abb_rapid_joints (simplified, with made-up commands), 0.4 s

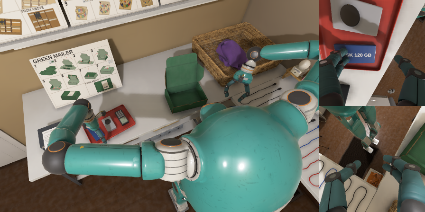R joints 86 92 -93 122 123 -66 -1, 285 -262 146, -32 37 -87, 81 58 -5, 51, tips 0 -35 146, 12 34 146, -12 33 146. L joints 56 87 -70 93 95 -69 37, 389 475 39, -10 -3 -99, -93 -34 10, 108, tips 0 62 145, 12 -64 146, -12 -63 146. Torso joints 478. Base. Camera -119 346 936, 52 -22 -83, -37 -93 2
T_ROB_R: MoveAbsJ [86.5,92.2,-93.3,122.2,123.0,-65.9,-0.7], v10, fine, tool0;
T_ROB_R: g_MoveTo 50.8;
T_ROB_R: Set_thumb [0.0,-34.6,145.7];
T_ROB_R: Set_index [11.5,33.5,146.2];
T_ROB_R: Set_middle [-11.5,33.1,146.5];
T_ROB_L: MoveAbsJ [55.8,87.2,-69.5,92.7,95.4,-68.6,37.4], v10, fine, tool0;
T_ROB_L: g_MoveTo 108.4;
T_ROB_L: Set_thumb [0.0,62.4,145.2];
T_ROB_L: Set_index [11.5,-63.6,146.4];
T_ROB_L: Set_middle [-11.5,-62.6,146.4];
Set_torso [478.2];
Set_base [0.0,0.0,0.0];

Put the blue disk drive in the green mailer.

T_ROB_R: Set_thumb [0.0,-34.7,145.7];
T_ROB_R: Set_index [11.5,33.6,146.1];
T_ROB_R: Set_middle [-11.5,33.1,146.4];
T_ROB_L: MoveAbsJ [55.5,85.6,-69.0,90.5,91.8,-65.4,38.0], v80, fine, tool0;
T_ROB_L: g_MoveTo 106.5;
T_ROB_L: Set_thumb [0.0,62.6,146.0];
T_ROB_L: Set_index [11.5,-60.9,146.9];
T_ROB_L: Set_middle [-11.5,-60.7,146.9];
